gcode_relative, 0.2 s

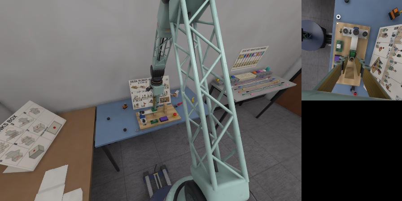R 717 -77 144, 0 0 -100, 100 1 0, 32. Base. Camera 60 184 826, 71 -23 -66, -31 -95 0

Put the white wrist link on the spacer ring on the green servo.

G91 G1 X1.5 Y-2.0 Z13.9
